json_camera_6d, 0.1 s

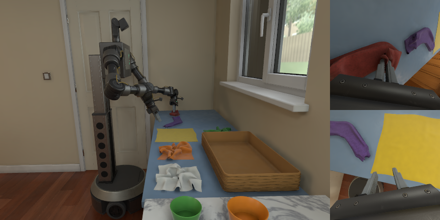R -49 70 1506, 42 83 36, 40 19 -90, 42. L 93 14 2027, -1 93 -37, -42 -34 -84, 6. Base. Camera 1299, -2 -97 -22
{"right": {"position": [-0.049, 0.070, 1.506], "rotation": [0.818, -0.518, 0.249, 0.395, 0.191, -0.899], "gripper": 0.042}, "left": {"position": [0.093, 0.014, 2.027], "rotation": [0.908, -0.149, -0.392, -0.420, -0.336, -0.843], "gripper": 0.006}, "base": [0.000, 0.000, 0.000]}

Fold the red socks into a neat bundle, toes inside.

{"right": {"position": [-0.049, 0.070, 1.506], "rotation": [0.818, -0.518, 0.249, 0.395, 0.191, -0.899], "gripper": 0.042}, "left": {"position": [0.093, 0.006, 2.027], "rotation": [0.908, -0.149, -0.392, -0.419, -0.336, -0.844], "gripper": 0.046}, "base": [0.000, 0.000, 0.000]}
